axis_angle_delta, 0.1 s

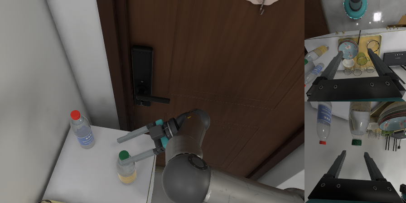R 462 -318 259, 85 38 -37, -41 91 -1, 58. L 399 -40 299, 0 0 -100, 0 100 0, 80. Camera 347 -46 949, 8 -55 -83, -99 -17 2

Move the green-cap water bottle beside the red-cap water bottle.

right position: 0.5 0.2 -0.9; rotation: 0.71 0.70 0.03 0.3
left position: 0.0 0.0 0.0
